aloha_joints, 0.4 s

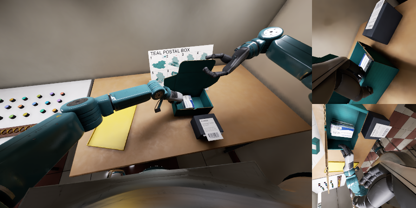R joints 80 58 -71 66 147 -96 146, 500 -269 1157, 29 96 0, -73 22 -65, 34, tips 15 22 125, 21 71 126, 4 71 125. L joints 66 -1 -86 66 63 -35 -32, 499 -161 903, 37 -11 -92, 4 99 -10, 4, tips 17 -35 124, 26 -53 125, 4 -54 125. Torso joints 370. Base. Head -6 54. Camera 121 -7 1416, 59 -6 -81, -10 -99 0
[1.153, -0.017, -1.494, 1.146, 1.094, -0.613, -0.555, 0.04, 0.017, -0.035, 0.124, 0.026, -0.053, 0.125, 0.004, -0.054, 0.125, 1.388, 1.006, -1.239, 1.152, 2.572, -1.683, 2.540, 0.36, 0.015, 0.022, 0.125, 0.021, 0.071, 0.126, 0.004, 0.071, 0.125, 0.370, 0.000, 0.000, 0.000, -0.101, 0.941]

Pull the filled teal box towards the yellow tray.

[1.151, 0.001, -1.494, 1.165, 1.100, -0.614, -0.563, 0.00, 0.018, -0.061, 0.114, 0.019, -0.036, 0.118, 0.004, -0.047, 0.122, 1.388, 1.005, -1.240, 1.151, 2.572, -1.684, 2.540, 0.36, 0.015, 0.022, 0.125, 0.021, 0.071, 0.126, 0.004, 0.071, 0.125, 0.370, 0.000, 0.000, 0.000, -0.101, 0.941]
